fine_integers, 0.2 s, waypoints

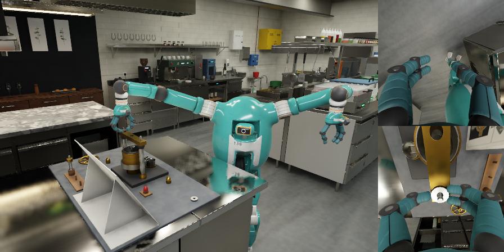R 364 -680 234, 3 -1 -100, 71 -70 3, 27, tips 0 -26 129, 12 18 131, -12 18 131. L 364 385 217, -1 0 -100, 27 -96 0, 40, tips 0 29 145, 12 -28 146, -12 -28 146. Base. Camera 1593 -232 658, -95 -7 -30, -8 100 0
36377,-67952,23420,28809,12075,419,2708,0,-2626,12942,1152,1802,13114,-1151,1781,13104,36378,38498,21715,-31098,-4248,108,4001,0,2894,14512,1151,-2830,14633,-1152,-2805,14645,0,0,0

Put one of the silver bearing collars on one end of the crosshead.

36380,-67948,23420,28806,12075,419,3942,0,-3326,12942,1152,2802,13114,-1151,2781,13103,36378,38500,21718,-31098,-4248,107,4020,0,2903,14509,1151,-2840,14627,-1152,-2814,14639,-9,-5,0
